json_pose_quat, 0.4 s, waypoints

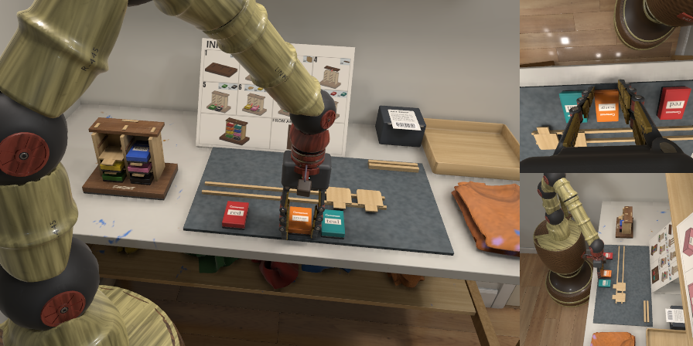R 463 -209 31, 0 0 -100, -34 94 0, 49. Base. Camera -203 -417 662, 74 34 -58, 43 -90 3
{"arm": {"position": [0.463, -0.209, 0.031], "rotation": [0.000, -0.171, 0.985, 0.000], "gripper": 0.049}, "base": [0.000, 0.000, 0.000]}

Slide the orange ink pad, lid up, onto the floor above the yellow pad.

{"arm": {"position": [0.463, -0.207, 0.048], "rotation": [0.001, -0.171, 0.985, 0.000], "gripper": 0.039}}
